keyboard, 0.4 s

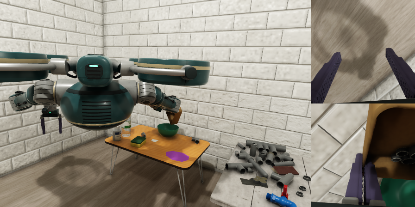R 111 339 1345, 66 41 63, 31 61 -73, 2. L -605 446 1113, 0 100 0, -97 0 -22, 80. Camera 776, 1 22 98, 100 -4 0

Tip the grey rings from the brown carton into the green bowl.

R> a29 f9 s10 i5 q10 l12 x2
